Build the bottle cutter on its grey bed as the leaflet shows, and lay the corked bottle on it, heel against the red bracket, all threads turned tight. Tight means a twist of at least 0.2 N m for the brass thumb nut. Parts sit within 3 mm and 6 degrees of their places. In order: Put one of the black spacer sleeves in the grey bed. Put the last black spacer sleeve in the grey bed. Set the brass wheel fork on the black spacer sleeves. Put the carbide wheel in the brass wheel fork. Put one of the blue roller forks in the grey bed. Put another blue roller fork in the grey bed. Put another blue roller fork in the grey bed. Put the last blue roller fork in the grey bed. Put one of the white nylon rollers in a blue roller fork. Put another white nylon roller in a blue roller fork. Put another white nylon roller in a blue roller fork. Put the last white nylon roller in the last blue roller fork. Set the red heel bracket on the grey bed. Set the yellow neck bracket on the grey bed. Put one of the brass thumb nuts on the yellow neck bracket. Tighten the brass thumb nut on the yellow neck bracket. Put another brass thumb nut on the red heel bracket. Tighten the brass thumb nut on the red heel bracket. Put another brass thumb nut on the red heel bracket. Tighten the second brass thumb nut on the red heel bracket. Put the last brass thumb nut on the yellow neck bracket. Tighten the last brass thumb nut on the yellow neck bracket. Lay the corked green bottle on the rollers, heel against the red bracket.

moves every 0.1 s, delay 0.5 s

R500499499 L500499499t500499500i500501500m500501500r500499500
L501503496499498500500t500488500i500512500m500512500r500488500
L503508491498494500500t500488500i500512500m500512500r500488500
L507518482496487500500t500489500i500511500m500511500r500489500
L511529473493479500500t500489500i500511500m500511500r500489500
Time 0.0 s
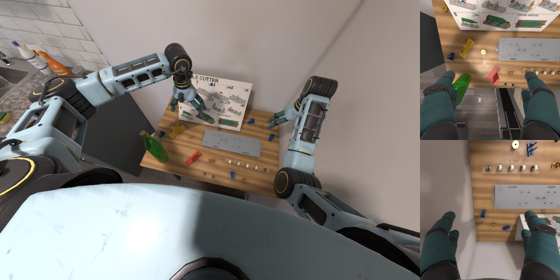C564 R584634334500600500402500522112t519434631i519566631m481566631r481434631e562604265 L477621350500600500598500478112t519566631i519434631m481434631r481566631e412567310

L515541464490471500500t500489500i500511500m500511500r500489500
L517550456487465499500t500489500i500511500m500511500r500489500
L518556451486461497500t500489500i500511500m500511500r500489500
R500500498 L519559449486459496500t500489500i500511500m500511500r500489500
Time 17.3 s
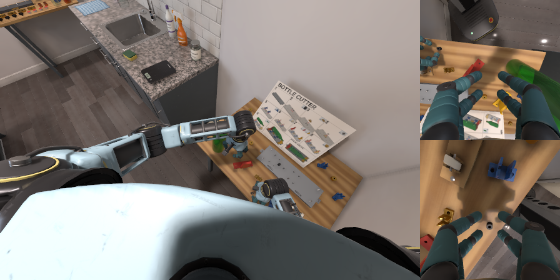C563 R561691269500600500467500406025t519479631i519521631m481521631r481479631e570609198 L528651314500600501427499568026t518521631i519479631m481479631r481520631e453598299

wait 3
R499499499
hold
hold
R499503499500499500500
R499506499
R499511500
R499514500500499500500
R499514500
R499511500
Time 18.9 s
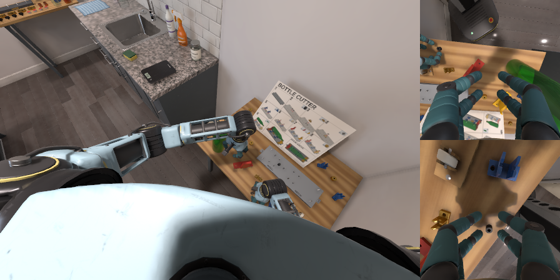C563 R561694269500600500468500405025t519479631i519521631m481521631r481479631e570609199 L528651314500600501427499568026t518521631i519479631m481479631r481520631e453598299

Rt500504500i500495500m500495500r500505500
Ri500490500m500490500r500510500
Rt500504500i500494500m500494500r500506500
Rt500504500i500496500m500496500r500504500
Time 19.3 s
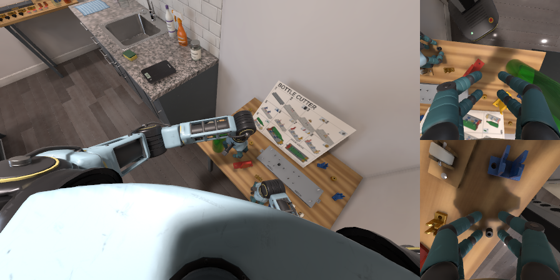C563 R561697269500600500468500405025t519479631i519521631m481521631r481479631e570610200 L528651314500600501427499568026t518521631i519479631m481479631r481520631e453598299

Rt500504500i500497500m500497500r500503500
Rt500502500i500499500m500499500r500501500
Rt500502499i500496498m500496498r500504498
Rt500504498i500491496m500490496r500510496
Rt500508496i500486494m500485493r500515493
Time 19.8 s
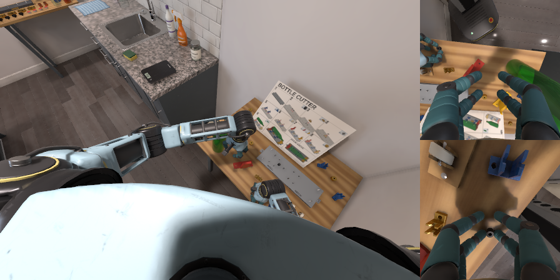C563 R561697269500600500468500405014t519484631i519514631m481514631r481486631e570610200 L528651314500600501427499568026t518521631i519479631m481479631r481520631e453598299

Ri500489495
Ri500494497m500486494r500514494
Rt500497501i500504501m500495498r500505498
Rt500495502i500506503m500498500r500502500
Rm500498499r500502499
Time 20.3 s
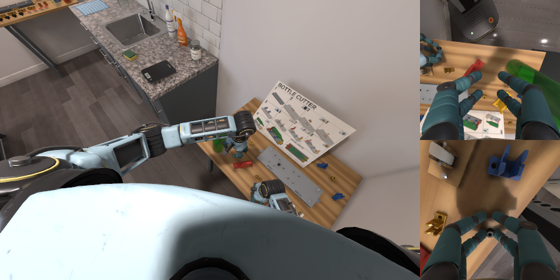C563 R561697269500600500468500405005t519488630i519510629m481513630r481487630e570610200 L528651314500600501427499568026t518521631i519479631m481479631r481520631e453598299

Rt500501500i500498500m500492497r500508497
Rt500507498i500491496m500486494r500515494
Rt500507497i500490495m500486494
Rm500486494r500514494
Rt500501499i500499499m500490496r500510496
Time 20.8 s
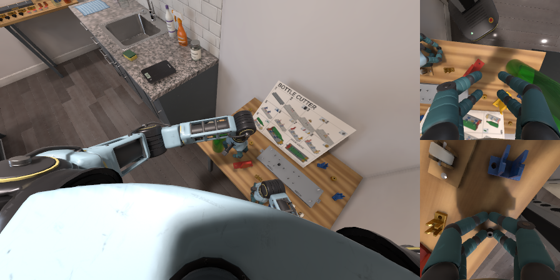C563 R561697269500600500468500405001t519489629i519506628m481513630r481487630e570610200 L528651314500600501427499568026t518521631i519479631m481479631r481520631e453598299

Rt500495501i500506502m500498499r500502499
Rt500496501
Rt500498501i500503501m500495498r500505498
Rt500504499i500494498m500488496r500511496
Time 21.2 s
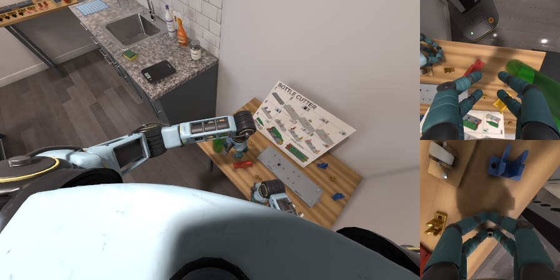C563 R561697269500600500468500405000t519491628i519504627m481512630r481488630e570610200 L528651314500600501427499568026t518521631i519479631m481479631r481520631e453598299

Rt500507498i500490496m500485494r500514494
hold
hold
Rt500497501i500504501m500495498r500505498
Rt500496501i500506502m500498499r500502499
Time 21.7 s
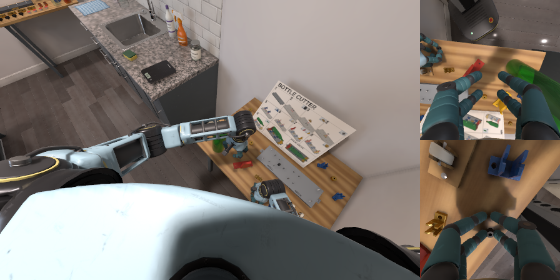C563 R561697269500600500468500405004t519488629i519508629m481513630r481488630e570610200 L528651314500600501427499568026t518521631i519479631m481479631r481520631e453598299

Rt500496501
Rt500501500i500498500m500492497r500508497
Rt500506498i500491496m500486494r500515494
Rm500486494
Rt500504498m500486494
Rt500501500i500499500m500490496r500510496
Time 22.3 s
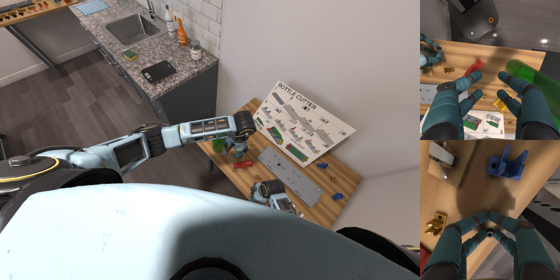C563 R561697269500600500468500405001t519489629i519506628m481513630r481487630e570610200 L528651314500600501427499568026t518521631i519479631m481479631r481520631e453598299

Rt500496501i500506502m500498499r500502499
hold
Rt500498501i500503501m500495498r500505498
Rt500504499i500494498m500488496r500511496
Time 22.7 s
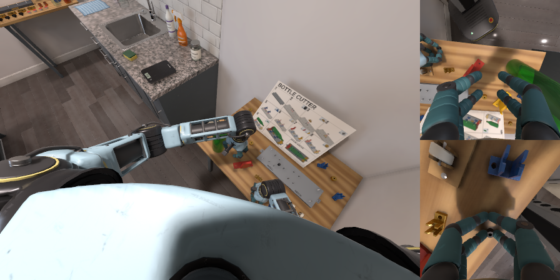C563 R561697269500600500468500405000t519491628i519504627m481512630r481488630e570610200 L528651314500600501427499568026t518521631i519479631m481479631r481520631e453598299

Rt500507498i500490496m500485494r500514494
Rr500514494
Ri500495497
Rt500497501i500504501m500495498r500505498
Rt500495501i500506502m500498499r500502499
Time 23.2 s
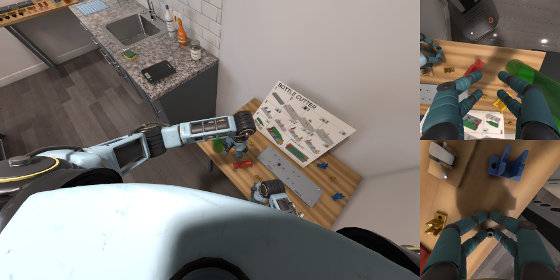C563 R561697269500600500468500405004t519488630i519508629m481513630r481487630e570610200 L528651314500600501427499568026t518521631i519479631m481479631r481520631e453598299

Rt500496501
Rt500501499i500498499m500492497r500508497
Rt500507497i500491496m500486494r500515494
Rm500486494
Rm500486494
Rt500497501i500503501m500495498r500505498
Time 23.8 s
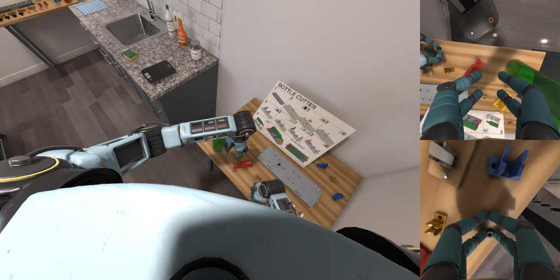C563 R561697269500600500468500405001t519489629i519507628m481513630r481487630e570610200 L528651314500600501427499568026t518521631i519479631m481479631r481520631e453598299

Rt500495502i500506502m500498499r500502499
R500499499t500496502
R501496500t500501500i500499500m500491497r500508497
R503492501t500507497i500491496m500485494r500514494e507498500
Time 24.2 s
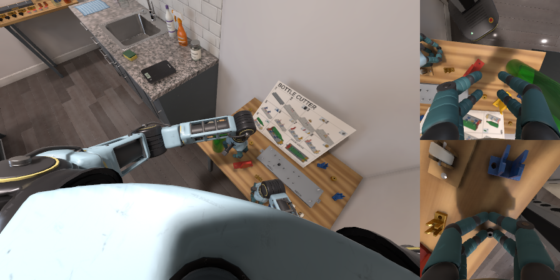C563 R561697269500600500468500405000t519491628i519504627m481512630r481488630e570610200 L528651314500600501427499568026t518521631i519479631m481479631r481520631e453598299

R509486506r500514494e516498503
R518480512
R530476521t500501500i500499500m500490496r500510496
R541474528t500495502i500506503m500498499r500502499e531498519
R550477534e537496527
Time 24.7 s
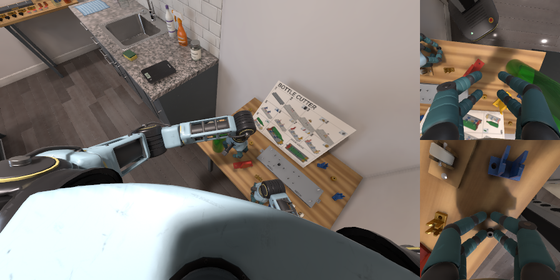C563 R561696269500600500468500405004t519488630i519508628m481513630r481487630e570610200 L528651314500600501427499568026t518521631i519479631m481479631r481520631e453598299

R556482538t500498501i500502501m500495498r500505498
R560488541t500504498i500494497m500489495r500512495e537493539
R562493542t500507497i500490495m500486494r500515494e533492542
R561497541e532490544
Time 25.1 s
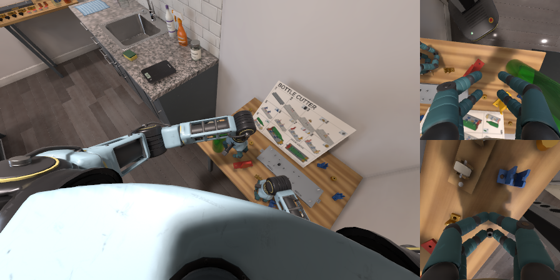C563 R566691273500600500468500405000t519491628i519504627m481512630r481488630e576609202 L528651314500600501427499568026t518521631i519479631m481479631r481520631e453598299

R558500539i500495498e527489544
R550502533t500497502i500504502m500495499r500505499
R539503525t500496502i500506503m500498500r500502500
R525504516
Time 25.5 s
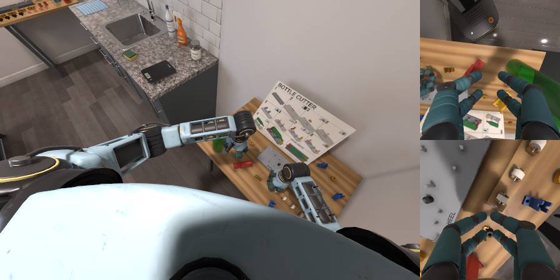C563 R583685285500600500468500405002t519489629i519507628m481512630r481487630e587608211 L528651314500600501427499568026t518521631i519479631m481479631r481520631e453598299

R513505509t500502499i500498499m500491496r500508496
Rt500507497i500491495m500485493r500514493
R501502501r500514493
Rm500486494r500514494
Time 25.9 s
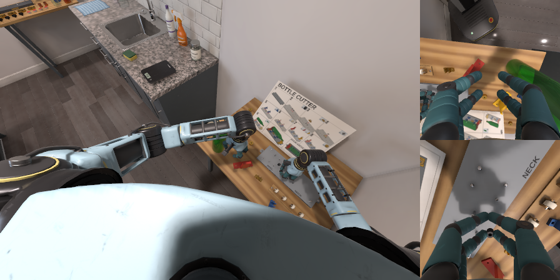C563 R602685297500600499468499405000t519491628i519504627m481512630r481488630e596605226 L528651314500600501427499568026t518521631i519479631m481479631r481520631e453598299

Rt500497501i500503501m500495498r500505498
Rt500495502i500506503m500498500r500502500
Rm500498499
Rt500501500i500498500m500492497r500508497
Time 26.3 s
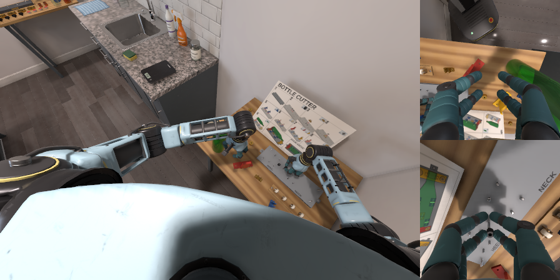C563 R609687302500600500468500405000t519491629i519505628m481512630r481488630e597604231 L528651314500600501427499568026t518521631i519479631m481479631r481520631e452598299

Rt500507498i500491496m500485494r500514494
Rt500507497i500490495r500514494
Rm500486494r500514494
Rt500500499i500499499m500490496r500510496
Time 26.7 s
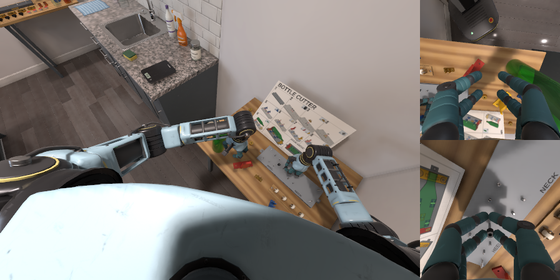C563 R609687302500600500468500405001t519489629i519506628m481513630r481487630e597604232 L528651314500600501427499568026t518521631i519479631m481479631r481520631e453598299

Rt500495501i500506502m500498499r500502499
hold
Rt500499501i500503501m500495498r500505498
R500501500t500504499i500494498m500489495r500512495e504497503
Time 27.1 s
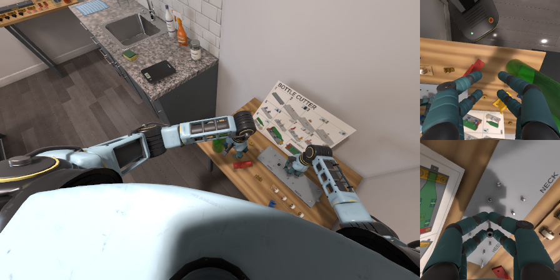C563 R609687302500600500468500405000t519491628i519504627m481512630r481488630e597604232 L528651314500600501427499568026t518521631i519479631m481479631r481520631e453598299

R500502500t500507498i500490496m500486494r500515494e506495504
R500503500m500486494
R499504499i500495497
R499506498t500497501i500504501m500495498r500505498
R498508499t500496501i500506502m500498499r500502499
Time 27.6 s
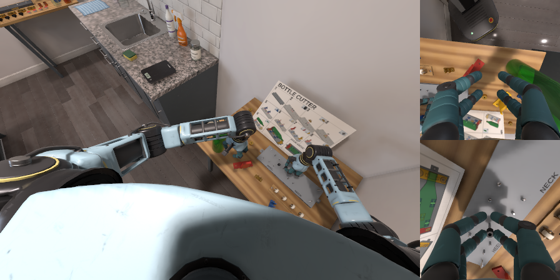C563 R609687302500600500468500405004t519488629i519508629m481513630r481487630e597604232 L528651314500600501427499568026t518521631i519479631m481479631r481520631e453598299

R499509499t500496501
R499510499t500501500i500498500m500492497r500508497
R499509499t500506498i500491496m500486494r500514494
R499507499m500486494r500514494
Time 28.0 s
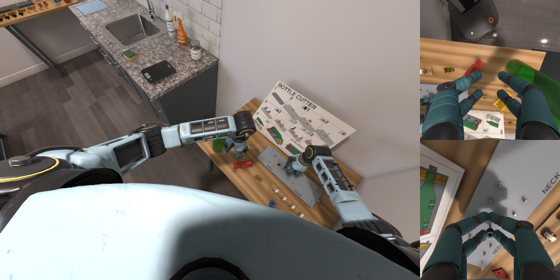C563 R610689302500600500468500405000t519491628i519504627m481512630r481488630e598603233 L528651314500600501427499568026t518521631i519479631m481479631r481520631e452598299

Rt500504498m500486494r500514494
Rt500501499i500499499m500490496r500510496
R499500499t500496502i500506503m500498500r500502500
hold
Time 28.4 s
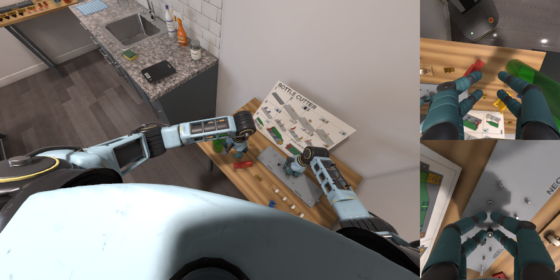C563 R610692302500600500468500405002t519489629i519507628m481513630r481488630e597604234 L528651314500600501427499568026t518521631i519479631m481479631r481520631e453598299

Rt500498501i500503501m500495498r500505498
Rt500504498i500494497m500488495r500512495
Rt500507497i500490495m500485493r500515493
Rm500486494
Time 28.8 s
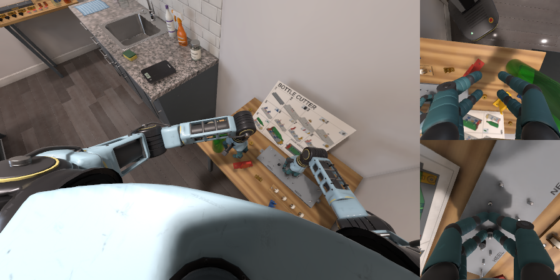C563 R610693302500600500468500405000t519491628i519504627m481512630r481488630e596604235 L528651314500600501427499568026t518521631i519479631m481479631r481520631e453598299

Ri500495498r500514494
Rt500497501i500504501m500495498r500505498
Rt500495502i500506503m500498500r500502500
Rt500494502i500508503m500501500r500499500
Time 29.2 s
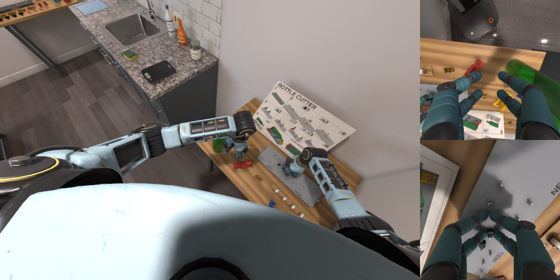C563 R610694302500600500468500405000t519490629i519505628m481512630r481488630e596604235 L528651314500600501427499568026t518521631i519479631m481479631r481520631e453598299

Rt500492501i500511502m500505500r500495500
Rt500492501i500512502m500507500r500493500
Rm500507501r500493501
hold
Rr500498500
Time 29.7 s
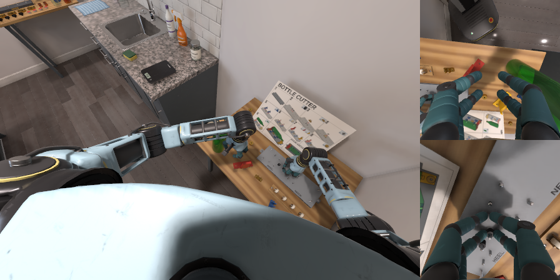C563 R610694302500600500468500405003t519488630i519508629m481513631r481487631e596604235 L528651314500600501427499568026t518521631i519479631m481479631r481520631e453598299

R499496499m500501500
R498492499500499500500
R493487497500496500500
R486485495500491500500
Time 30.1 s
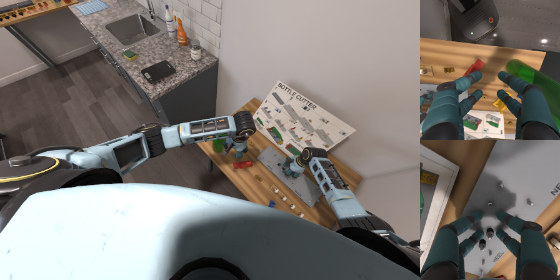C563 R610694302500600500468500405023t519480631i519519631m481520631r481480631e596604235 L528651314500600501427499568026t518521631i519479631m481479631r481520631e453598299

R474484492501482500500e512492486
R463485488501474500500e518487487
R451488484500466500500e523482491
R442492480500459500500e524480498
R438495478499456501500e526475510
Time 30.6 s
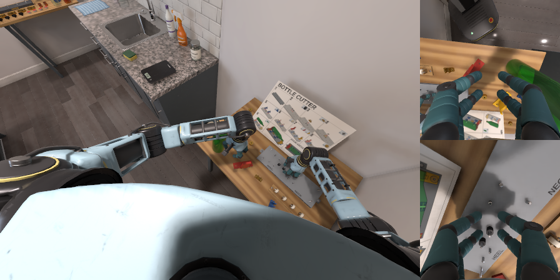C563 R609692302500600500470500405025t519479631i519520631m481521631r481479631e597604233 L528651314500600501427499568026t518521631i519479631m481479631r481520631e453598298

R437496477499454501500e526471524
R440497477499455501500e523469536
R445499477499458501500e516471542
R455501480499465501500e508477542
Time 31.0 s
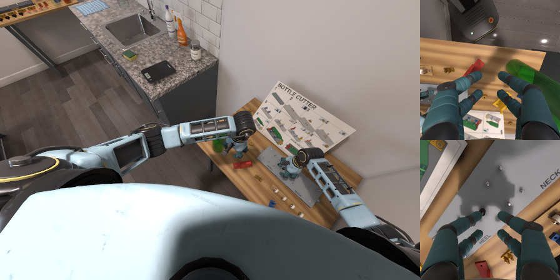C563 R599687299501600501494501400025t519479631i519521631m481521631r481479631e602600229 L528651314500600501427499568026t518521631i519479631m481479631r481520631e453598299

R466503484499472501500e502483537
R478504490499481500500e498490528
R488505494499489500500e497495518
hold
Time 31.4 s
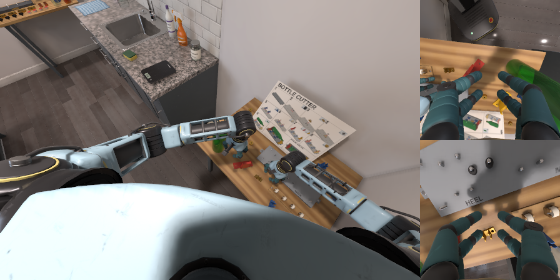C563 R579686293501600502543501410025t519479631i519521631m481521631r481479631e610592234 L528651314500600501427499568026t518521631i519479631m481479631r481520631e453598299

hold
hold
hold
hold
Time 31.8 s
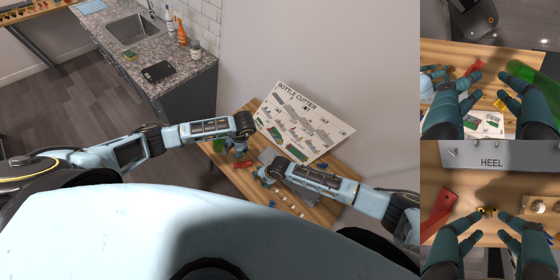C563 R567686288500600501571501430025t519479631i519521631m481521631r481479631e612586246 L528651314500600501427499568026t518521631i519479631m481479631r481520631e453598298

hold
hold
R499503500t500497500i500503500m500503500r500497500
R499507500
R499512500m500502500
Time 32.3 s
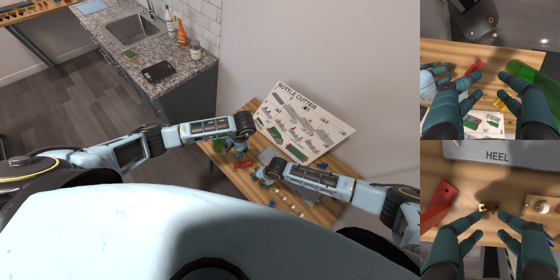C563 R565687287500600500574500433025t519479631i519521631m481521631r481479631e611585248 L528651314500600501427499568026t518521631i519479631m481479631r481520631e453598299

R498515500e493505508
R499515500
R499512500
R499507500
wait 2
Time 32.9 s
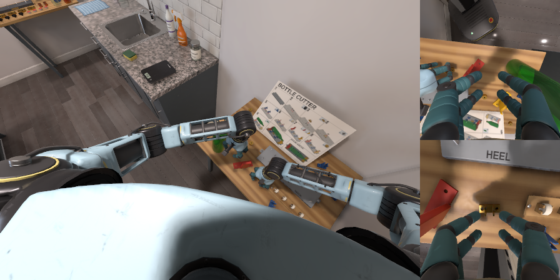C563 R565689287500600500574500433030t519477631i519523631m481523631r481477631e611586249 L528651314500600501427499568026t518521631i519479631m481479631r481520631e453598299

hold
Rt500505500i500495500m500495500r500505500
hold
Rt500505500i500495500m500495500r500505500
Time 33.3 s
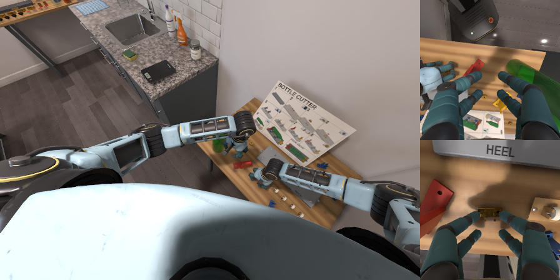C563 R565694288500600500574500433031t519476631i519523631m481523631r481476631e609588250 L528651314500600501427499568026t518521631i519479631m481479631r481520631e453598298

Rt500505500i500495500m500494500r500505500
Rt500505500i500495500m500495500r500505500
Rt500502499i500497499m500497499r500502499
Rt500506497i500489496m500490496r500510496
Rt500511495i500482492m500483492r500517493
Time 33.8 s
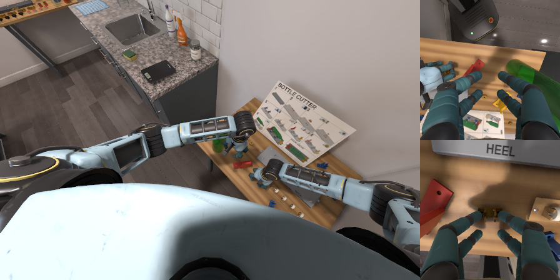C563 R565694288500600500574500433024t519480631i519520631m481520631r481479631e609588251 L528651314500600501427499568026t518521631i519479631m481479631r481520631e453598299

R499499499t500513495i500479491m500482492r500518492
R499496499500501500500t500513495i500479491m500487494
R499494500500503500500
R501491502500508500500i500480491m500490495r500510495
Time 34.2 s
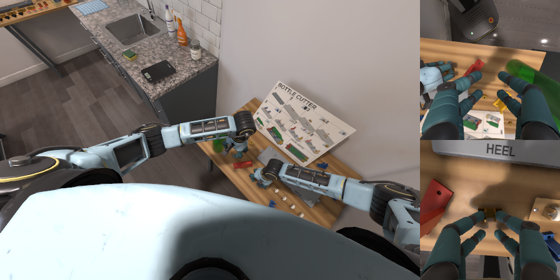C563 R565694288500600500574500433016t519484631i519517631m481515631r481484631e609588251 L528651314500600501427499568026t518521631i519479631m481479631r481520631e453598299

R503489504500515500500t500512496i500481492m500491496r500509496
R506489507500526500500t500511496i500482492m500492496r500508496
R509489510500535500500
R511491512500542500500t500510496i500484493m500494497r500507497
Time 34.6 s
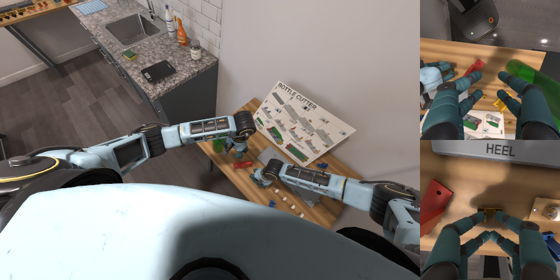C563 R565694287500600500574500432013t519486630i519515630m481505627r481494627e609588250 L528651314500600501427499568026t518521631i519479631m481479631r481520631e453598299

R513493514500545500500t500509497r500506498
R514494515500547500500i500485494m500495498r500505498
R515495515500548500500
R516495515500548500500t500509497i500486494m500496498r500505498
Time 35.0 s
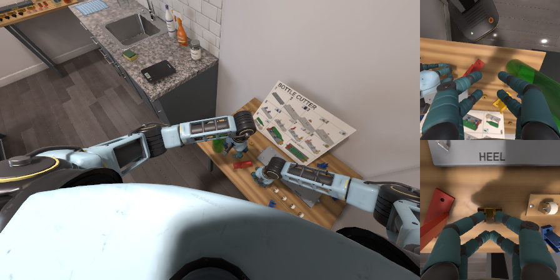C563 R566691289500600500563500422013t519486630i519515631m481505627r481494627e610587249 L528651314500600501427499568026t518521631i519479631m481479631r481520631e453598299

R518495515500548500500t500508497i500487495r500504498
R519495515500548499500m500496498
R520495514500549499500m500497498
R521494514501549499500i500488495
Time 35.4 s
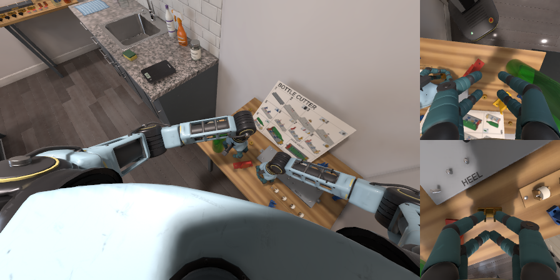C563 R571689293500600500519500402013t519485630i519515631m481505627r481493628e611587248 L528651314500600501427499568026t518521631i519479631m481479631r481520631e453598299

R521494513501548500500
R522495512501548500500
R523495512500548500500i500486494m500495498
R524495511500549500500
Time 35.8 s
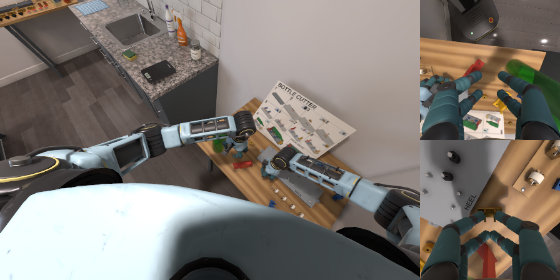C563 R576687298499600500466500406013t519485630i519515631m481506628r481493628e611587246 L528651314500600501427499568026t518521631i519479631m481479631r481520631e453598299

R524495510500549500500
R524494509500548500500
R524494508500548500500e501498501
R524494506500548499500
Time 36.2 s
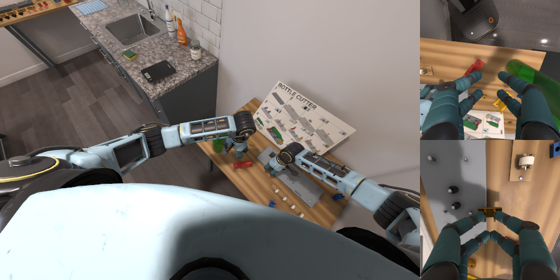C563 R584686303500600500422500438013t519485630i519515631m481506627r481493628e611588245 L528651314500600501427499568026t518521631i519479631m481479631r481520631e453598298

R524495505500548499500
R523496504500547499500
R522497503500545500500
R518500502500538500500
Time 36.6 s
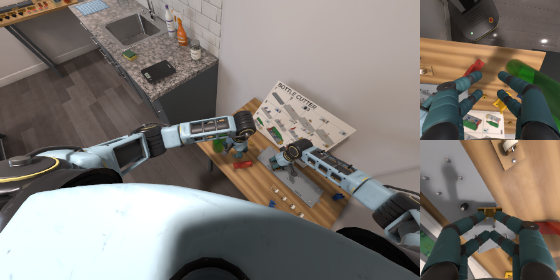C563 R592684307499600500401499488013t519485630i519515631m481506627r481493628e611588245 L528651314500600501427499568026t518521631i519479631m481479631r481520631e453598298

R514502501501530500500
R508504501501520499500
R504505500500511499500
R501503500500505500500
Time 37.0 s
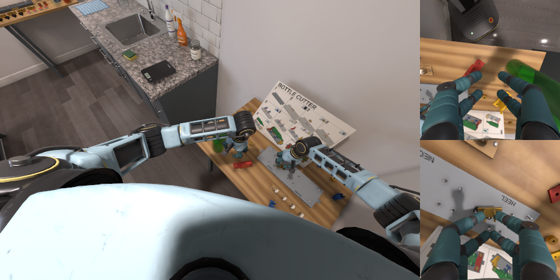C563 R600683309500600500409500541013t519485630i519515631m481506627r481493628e611588244 L528651314500600501427499568026t518521631i519479631m481479631r481520631e452598298

hold
hold
hold
hold
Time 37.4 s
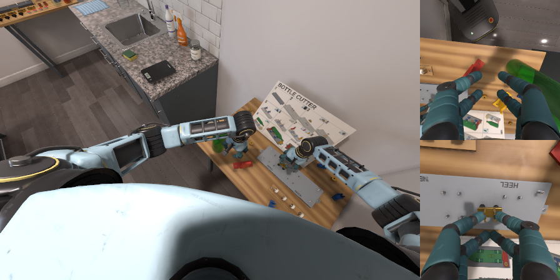C563 R605684310500600500430499572013t519485630i519515631m481506627r481493628e610588244 L528651314500600501427499568026t518521631i519479631m481479631r481520631e452598298

hold
hold
R499500498500501499500
R499500497500501498500
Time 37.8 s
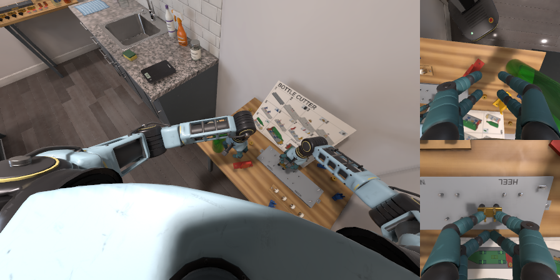C563 R606685310500600500434499575013t519485630i519515631m481506627r481493628e610589244 L528651314500600501427499568026t518521631i519479631m481479631r481520631e452598298

R498501497
R498502498
R498503498
R499504499
R499505499
R499505499
R499505499
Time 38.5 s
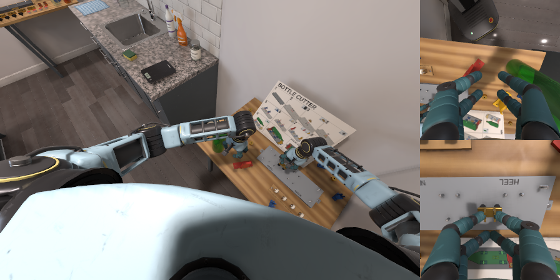C563 R606685309501600500434500575013t519485630i519515631m481506627r481493628e610589244 L528651314500600501427499568026t518521631i519479631m481479631r481520631e452598298

R499503499
R499502499
hold
hold
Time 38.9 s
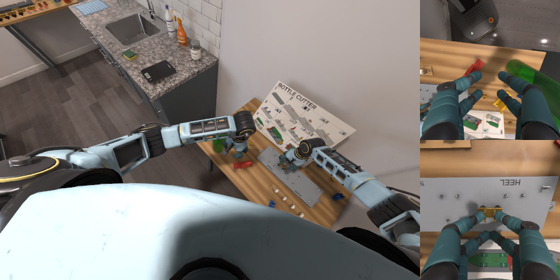C563 R606687309501600500434501575013t519485630i519515631m481506627r481493628e609590245 L528651314500600501427499568026t518521631i519479631m481479631r481520631e452598298

hold
hold
Rt500504499i500493498m500498499r500502499
Rt500501500i500501500m500499500r500499500
